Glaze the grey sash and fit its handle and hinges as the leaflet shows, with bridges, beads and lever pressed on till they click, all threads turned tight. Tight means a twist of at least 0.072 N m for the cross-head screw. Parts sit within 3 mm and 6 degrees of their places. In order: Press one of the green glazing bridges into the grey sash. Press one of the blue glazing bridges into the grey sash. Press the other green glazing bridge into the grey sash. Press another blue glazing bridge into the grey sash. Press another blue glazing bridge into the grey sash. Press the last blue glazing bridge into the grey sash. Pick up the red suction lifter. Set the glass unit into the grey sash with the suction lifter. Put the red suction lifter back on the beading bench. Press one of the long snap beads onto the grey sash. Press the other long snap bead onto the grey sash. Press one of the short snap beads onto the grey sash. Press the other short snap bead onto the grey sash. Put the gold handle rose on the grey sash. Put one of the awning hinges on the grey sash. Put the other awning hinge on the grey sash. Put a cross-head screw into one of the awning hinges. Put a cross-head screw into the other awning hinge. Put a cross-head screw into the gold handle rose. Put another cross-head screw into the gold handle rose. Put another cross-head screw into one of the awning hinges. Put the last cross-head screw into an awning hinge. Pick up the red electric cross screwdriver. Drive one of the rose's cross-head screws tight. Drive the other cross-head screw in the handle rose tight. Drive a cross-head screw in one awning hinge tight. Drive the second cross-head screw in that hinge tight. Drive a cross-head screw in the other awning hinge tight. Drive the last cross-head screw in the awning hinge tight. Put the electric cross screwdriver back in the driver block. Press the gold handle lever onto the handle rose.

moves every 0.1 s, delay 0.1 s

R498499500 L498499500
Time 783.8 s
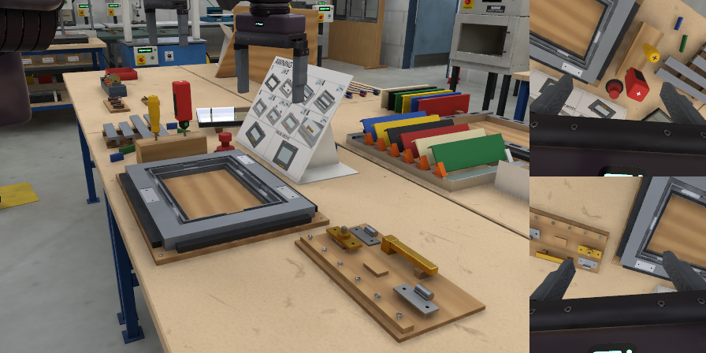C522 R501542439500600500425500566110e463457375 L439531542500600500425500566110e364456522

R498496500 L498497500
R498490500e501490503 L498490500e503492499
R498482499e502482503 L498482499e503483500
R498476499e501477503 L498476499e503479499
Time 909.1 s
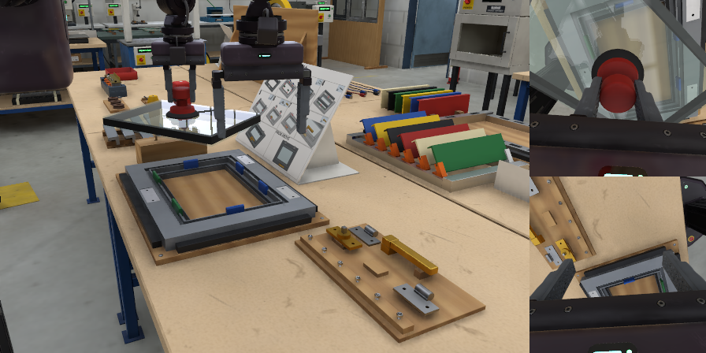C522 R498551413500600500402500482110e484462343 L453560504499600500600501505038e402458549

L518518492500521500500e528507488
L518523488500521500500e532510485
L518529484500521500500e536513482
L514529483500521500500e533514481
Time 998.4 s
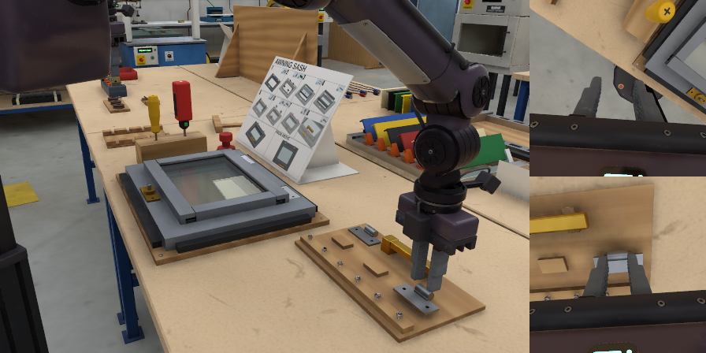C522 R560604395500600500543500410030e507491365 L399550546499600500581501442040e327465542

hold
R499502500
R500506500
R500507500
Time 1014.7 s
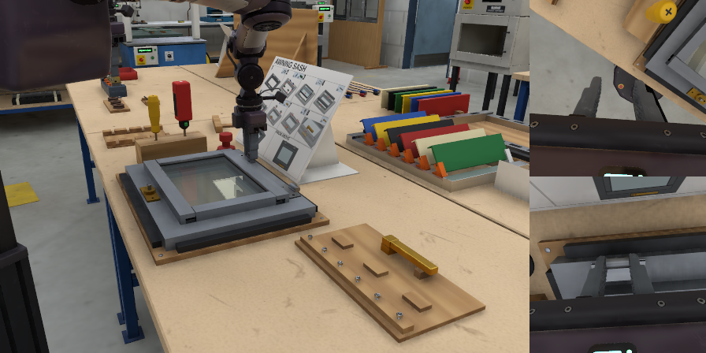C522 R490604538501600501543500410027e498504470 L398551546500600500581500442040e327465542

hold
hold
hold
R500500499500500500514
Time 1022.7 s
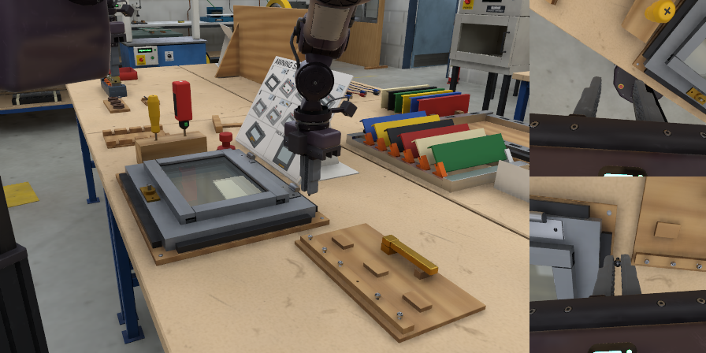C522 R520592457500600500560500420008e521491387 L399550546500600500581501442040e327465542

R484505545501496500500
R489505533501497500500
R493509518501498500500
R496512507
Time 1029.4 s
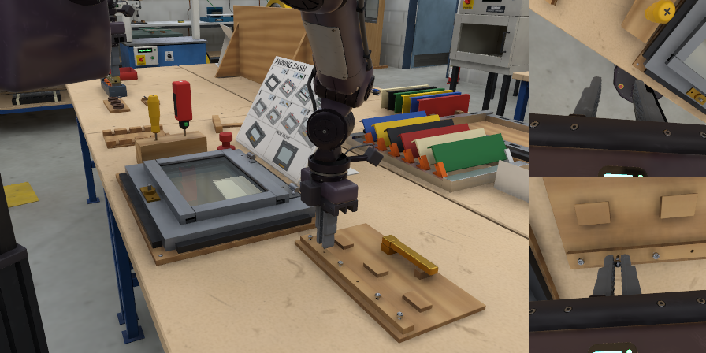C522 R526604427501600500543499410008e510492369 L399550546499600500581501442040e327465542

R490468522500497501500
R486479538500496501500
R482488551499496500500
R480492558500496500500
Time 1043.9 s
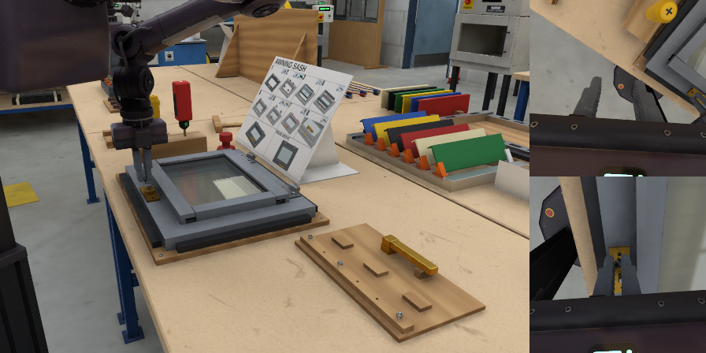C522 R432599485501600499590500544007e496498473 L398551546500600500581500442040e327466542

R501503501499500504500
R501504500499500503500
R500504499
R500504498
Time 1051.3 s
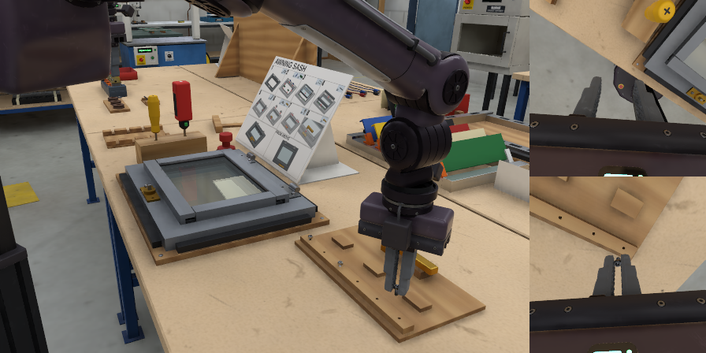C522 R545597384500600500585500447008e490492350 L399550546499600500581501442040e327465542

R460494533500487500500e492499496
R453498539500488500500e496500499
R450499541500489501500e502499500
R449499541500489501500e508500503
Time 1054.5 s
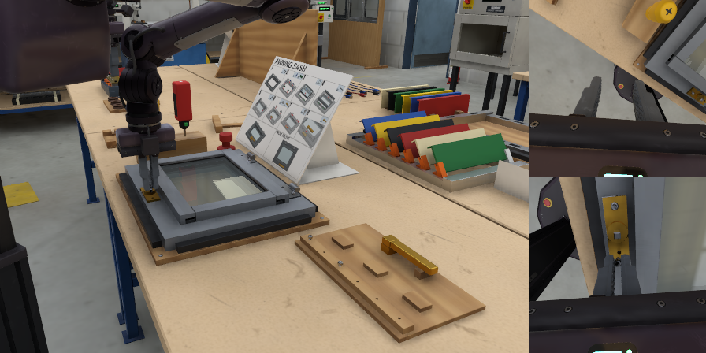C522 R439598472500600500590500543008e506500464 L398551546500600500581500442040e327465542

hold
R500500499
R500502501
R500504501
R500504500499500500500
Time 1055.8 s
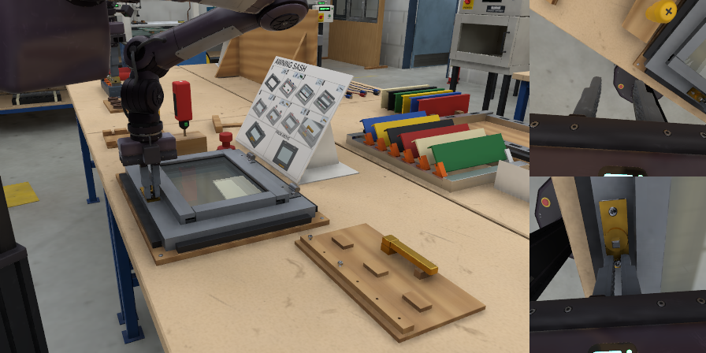C522 R439603472500600499590501543008e505503464 L398551546500600500581500442040e327465542

R500501499
R500499499
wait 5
R500499499501500500510
hold
hold
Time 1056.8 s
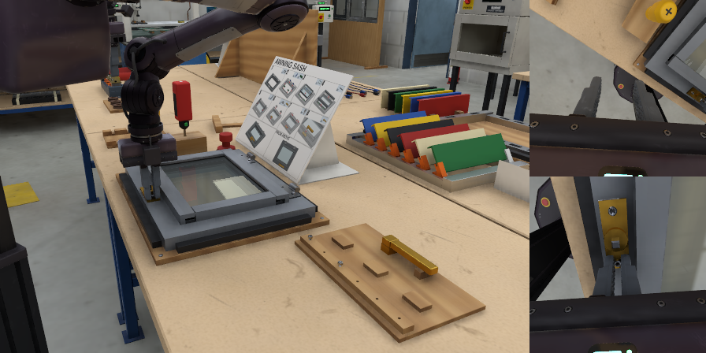C522 R439604472500600500590500543008e505504464 L398551546500600500581500442040e327465542

hold
hold
hold
R500496498
R500488498
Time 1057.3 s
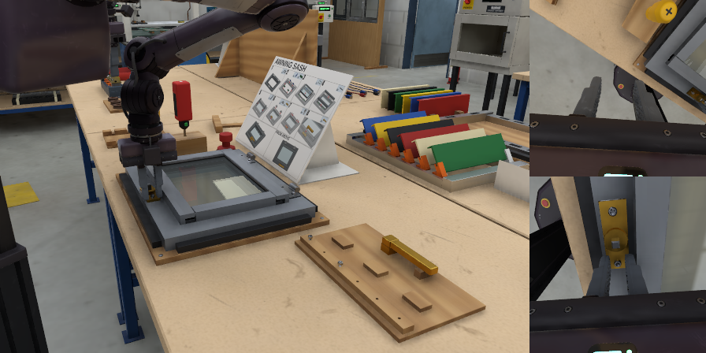C522 R438603472500600500590500543018e505503464 L398551546500600500581500442040e327465542

R503480497
R509475493500502500500
R519477487500504500500
R533485479500507500500
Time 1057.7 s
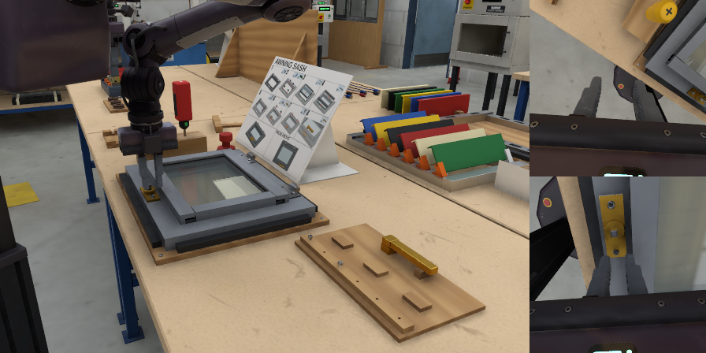C522 R440596471500600500591500542018e508499462 L398551546500600500581500442040e327465542

R543491472500508500500
R549493468500508500500
R550493467500508499500
R549494468500507499500e515484414
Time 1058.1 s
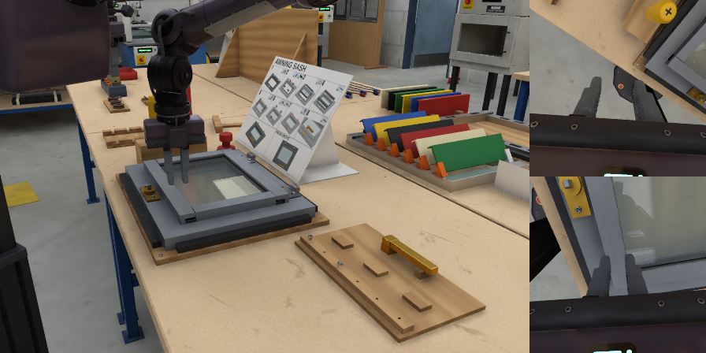C522 R458590461500600500595500532018e522492437 L399551546500600500581500442040e327465542

R547496469500507500500e502488408
R547497470500507500500e488499404
R547498469500507500500
R549500469500508500500
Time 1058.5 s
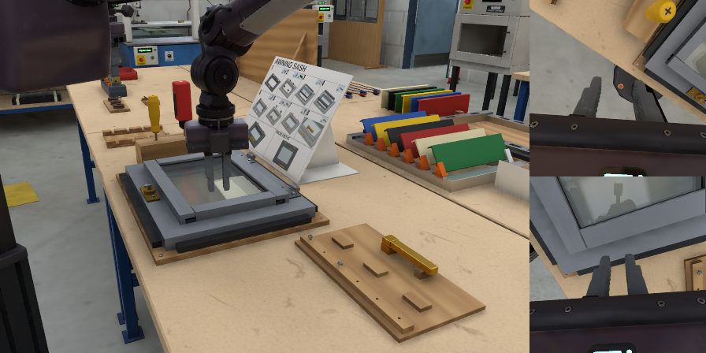C522 R480588447500600501598500521018e523488395 L399551546500600500581500442040e327465542

R551503466499508500500e462514435
R554505465499508499500e465506453
R555506464499508499500
R554506466500508499500
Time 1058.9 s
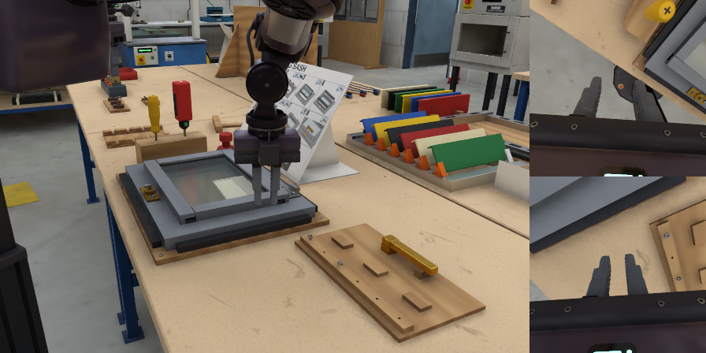C522 R503590433499600501600501509018e506494364 L399550546500600500581500442040e327465542

R552506467500508499500
R544506472500507499500
R534507479500506499500e498501498
R520514487500504499500e503503503
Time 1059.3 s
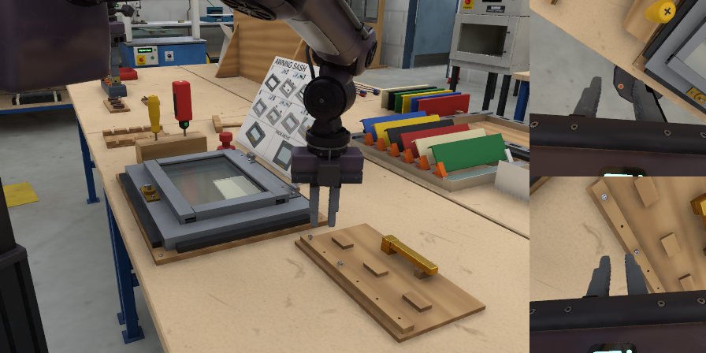C522 R526593419500600501600500497018e499493357 L399550546500600500581500442040e327465542

R508523494500503499500
R501526498
R499523500
R498515500
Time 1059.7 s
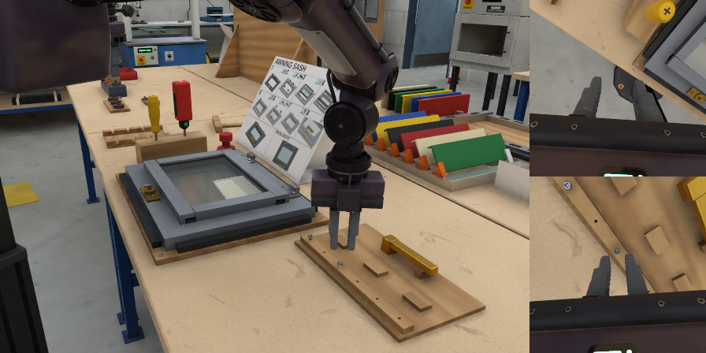C522 R532602415500600501600500493018e502494359 L399550546499600500581501442040e327465542

hold
hold
R498499499
hold
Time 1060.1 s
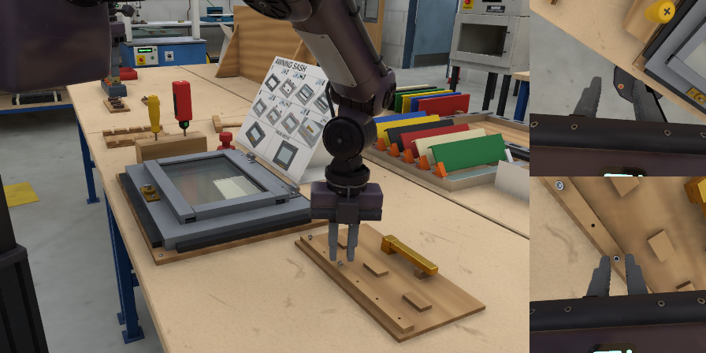C522 R532606415500600501600500493018e503493361 L399550546499600500581501442040e327465542

R499500500500500500503
R499504501499501501500
R498507501
R498507501e509496508
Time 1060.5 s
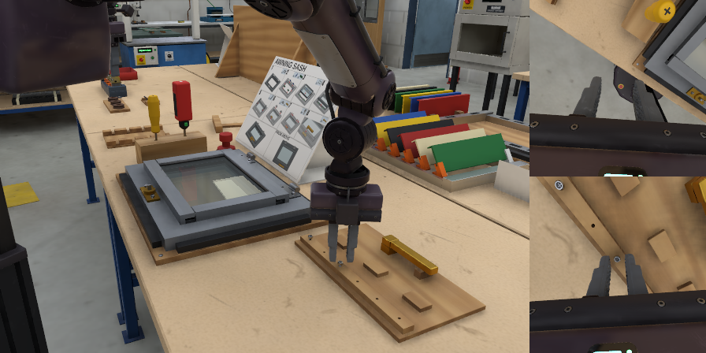C522 R532607415500600500600500492019e504493362 L399550546500600500581501442040e327465542

R499505500
hold
hold
R498499499
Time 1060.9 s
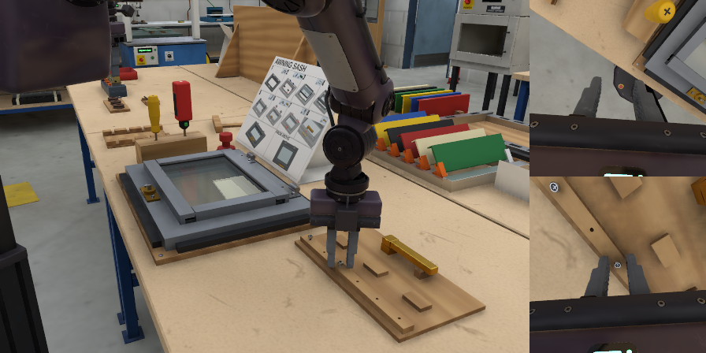C522 R532610416499600500600501492021e507492364 L399550546499600500581501442040e327465542

hold
hold
R498499500
hold
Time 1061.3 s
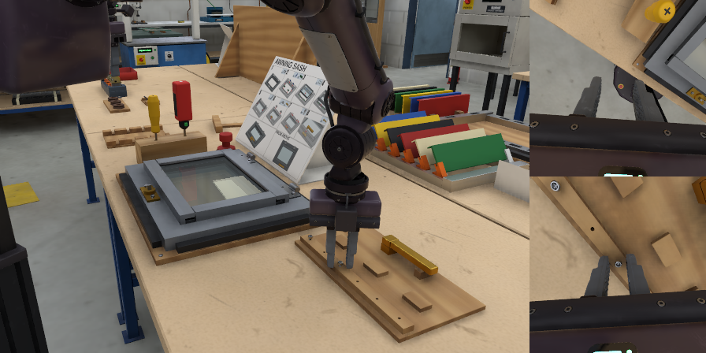C522 R531610416499600500600501492021e506492364 L399550546499600500581501442040e327465542

R498499500
hold
hold
R499499499500500500479
hold
R500499500
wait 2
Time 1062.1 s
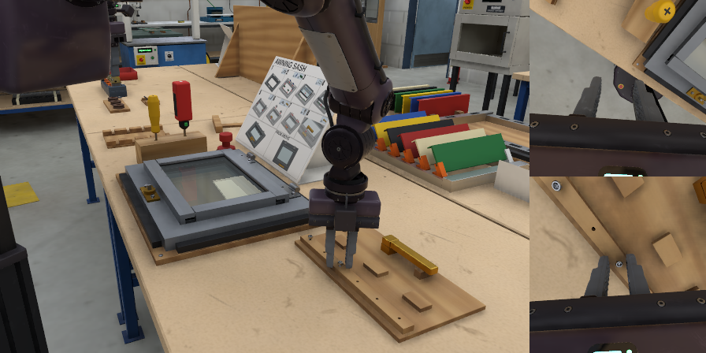C522 R531609416499600500600501492016e506492364 L399550546499600500581501442040e327465542

hold
R498496499
R498486499
R498476501500499500500
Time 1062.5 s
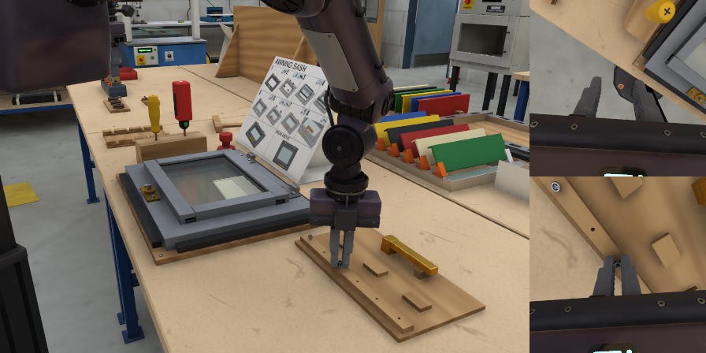C522 R531609416499600500600501492008e506492364 L399550546499600500581501442040e327465542

R497468506500497499500
R494467515500494499500
R490476529500491500500
R487485543500489501500
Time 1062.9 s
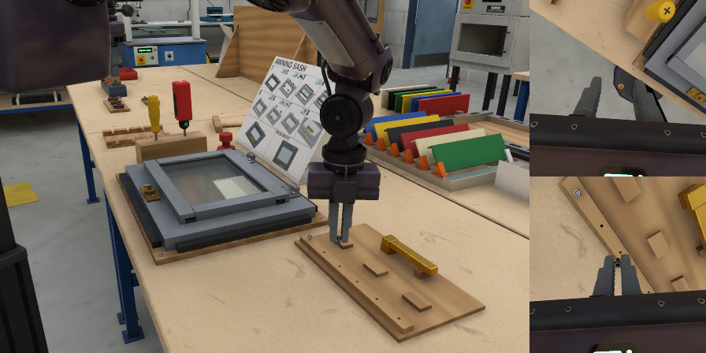C522 R530596419500600500600500497008e502492360 L399550546500600500581501442040e327465542

R485491552499488500500
R483493556500489500500
R482495558500489500500
R481498557500489500500e529499557
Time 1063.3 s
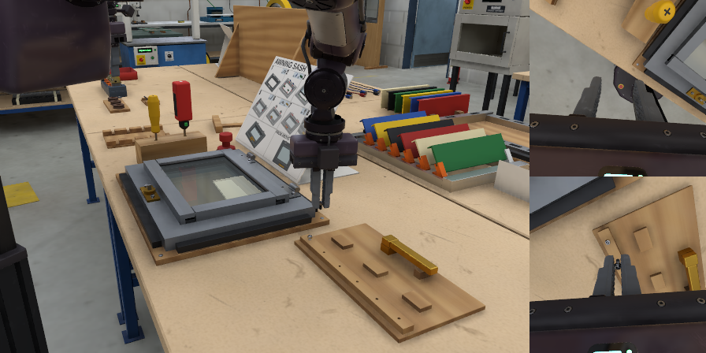C522 R524592441500600500599500514007e514492374 L399551546499600500581501442040e327465542

R481500557501489500500e523497562
R482501557501489500500e517498561
R482504557501490500500
R483506553501490499500
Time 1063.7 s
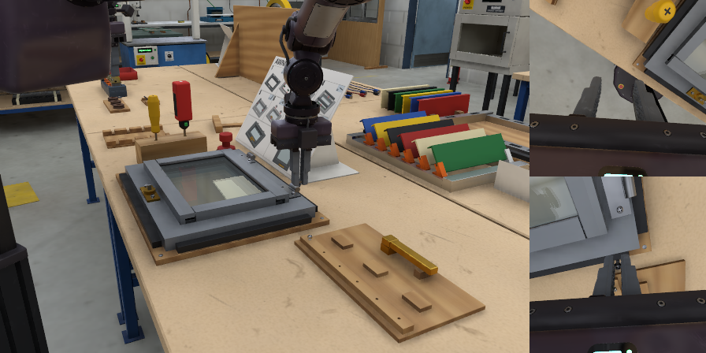C522 R516592467500600500595500531008e524491400 L399550546499600500581501442040e327465542

R486505542500491499500
R490505530500494500500
R494510516501497500500
R497513506
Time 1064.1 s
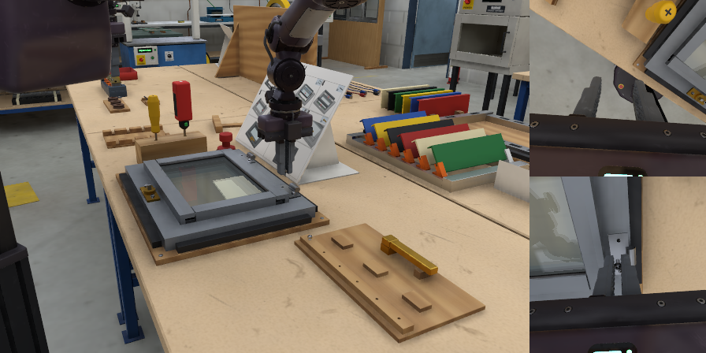C522 R510595486500600499590500543008e525493422 L399551546500600500581500442040e327465542

hold
R500501499
hold
hold
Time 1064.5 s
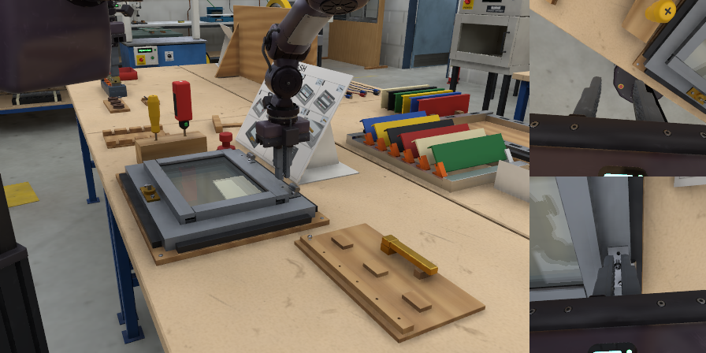C522 R509598488500600500590499543008e525495424 L399550546500600500581500442040e327465542

hold
hold
R501499498
hold
hold
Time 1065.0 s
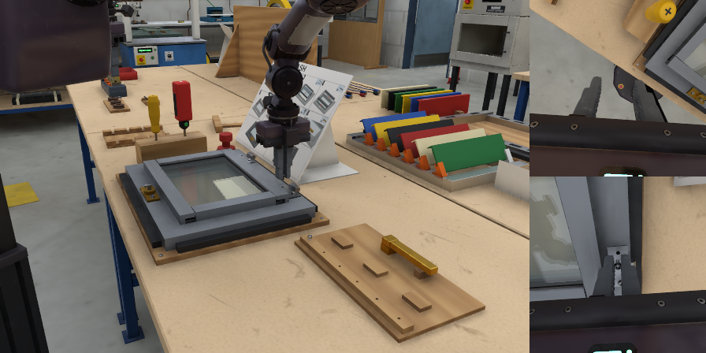C522 R510598488500600500590500543008e525495424 L399550546500600500581500442040e327465542

hold
R499500500
R498502501
R498503502
R498503503
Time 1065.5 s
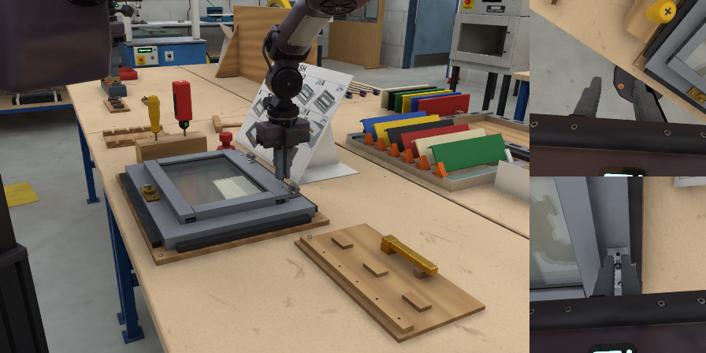C522 R509599488500600500590500543008e525495424 L399550546500600500581500442040e327465542

R499504501
R499504500
R499504499
R500505499
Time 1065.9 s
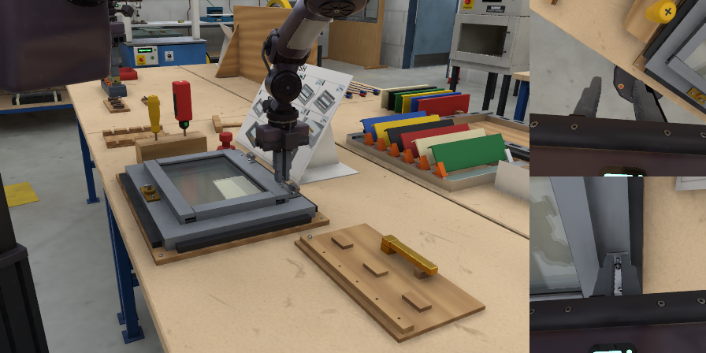C522 R509601489500600500590500543008e524496426 L399550546500600500581500442040e327465542

R500505499
R499505499
R499505499
R499499499
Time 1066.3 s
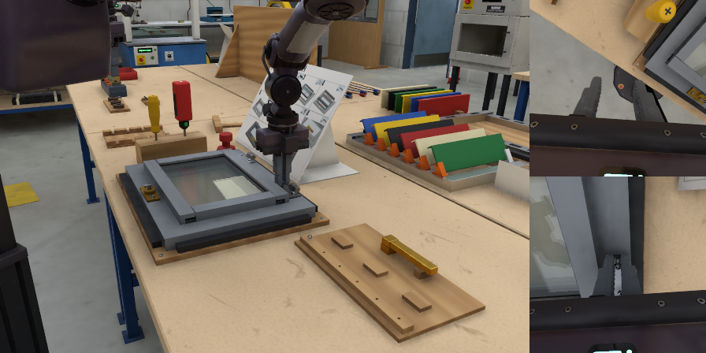C522 R509603489501600500590499543008e524497426 L399550546500600500581500442040e327465542

hold
hold
hold
hold
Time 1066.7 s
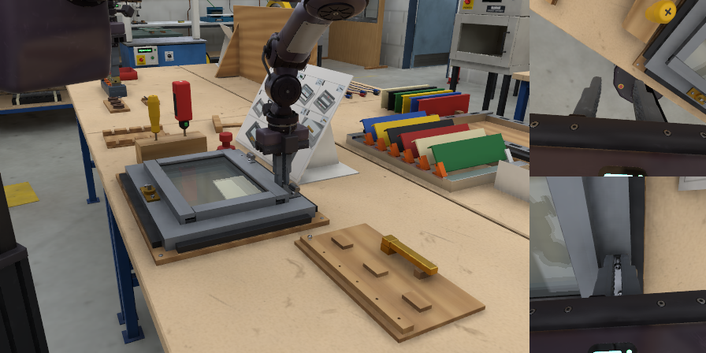C522 R509603489500600500590500543008e524497426 L399551546500600500581500442040e327465542

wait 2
R500499499
R501498498
R500500499
R499503499
R499504499
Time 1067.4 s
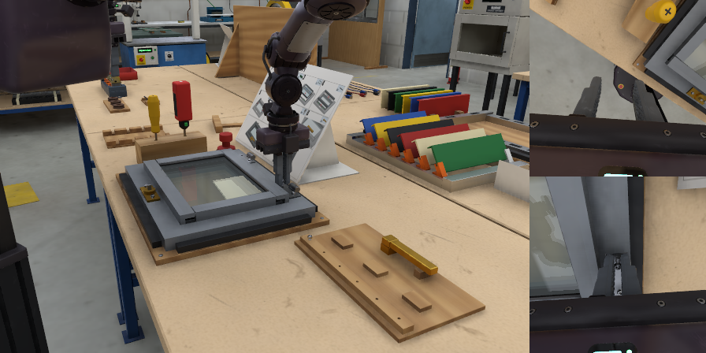C522 R509603489500600500590500543008e524497426 L399550546500600500581500442040e327465542

R500499499
hold
hold
R499500499
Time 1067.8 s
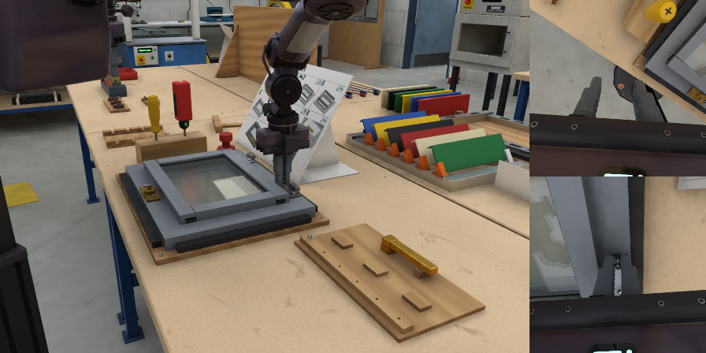C522 R509603489500600500590499543008e524497426 L399551546500600500581500442040e327465542

hold
hold
R499499499
R499498499
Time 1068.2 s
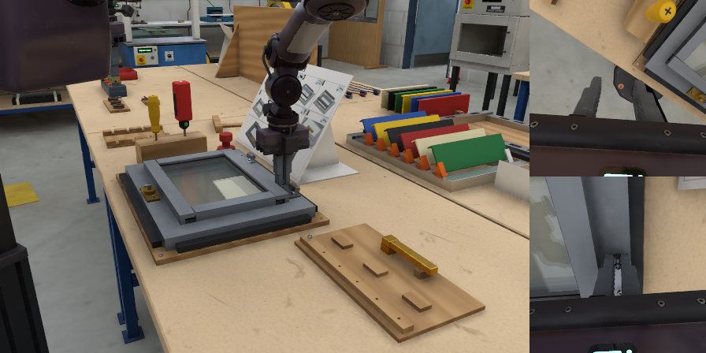C522 R509603489500600500590499543008e524497426 L399550546500600500581500442040e327465542

R499498499500500501500
R499501498
R499503498
R499504499
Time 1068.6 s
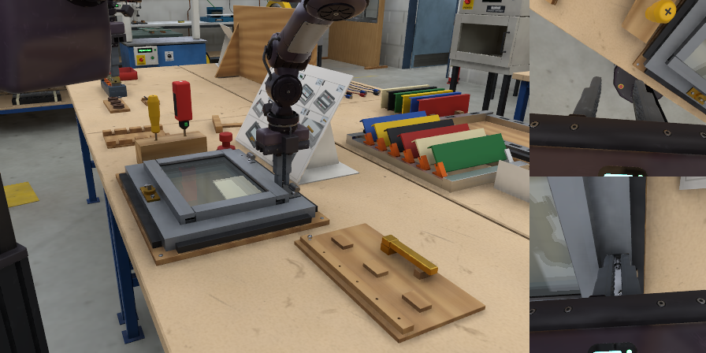C522 R509603489500600500590500543008e524497426 L399550546500600500581500442040e327465542

R499499499
hold
hold
R500500499
